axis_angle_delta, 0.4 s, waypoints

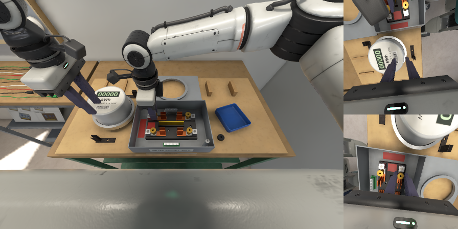R 397 72 78, 1 1 -100, 100 0 1, 25. L 374 263 164, 1 0 -100, -100 1 -1, 34. Base. Head 0 57. Camera 140 -1 474, 54 0 -84, 0 -100 0

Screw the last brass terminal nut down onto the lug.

right position: 0.0 0.0 0.0; rotation: -0.12 0.27 -0.95 1.9; gripper: 0.0
left position: 0.0 0.0 0.0
base: 0.0 0.0 0.0
head: 0.0 -0.1
